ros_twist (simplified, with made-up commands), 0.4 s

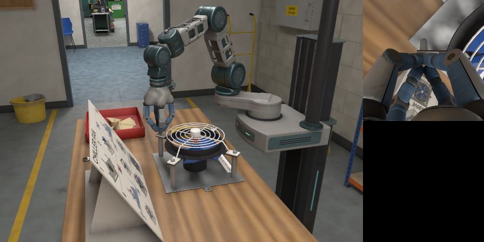R 534 90 127, 0 0 -100, 0 100 0, 6, tips 0 -12 157, 13 0 158, 0 13 158, -12 0 158. Base. Camera 723 1159 597, -23 -90 -38, -97 25 -1

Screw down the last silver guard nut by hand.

twist: {linear: {x: 0.000, y: -0.001, z: 0.000}, angular: {x: 0.00, y: 0.00, z: 2.09}}
gripper: {position: 0.005}
thumb: {thumb_x: 0.000, thumb_y: 0.000, thumb_z: 0.000}
index: {index_x: 0.000, index_y: 0.000, index_z: 0.000}
middle: {middle_x: 0.000, middle_y: 0.000, middle_z: 0.000}
ring: {ring_x: 0.000, ring_y: 0.000, ring_z: 0.000}
cmd_vel: {linear: {x: 0.000, y: 0.000}, angular: {z: 0.000}}
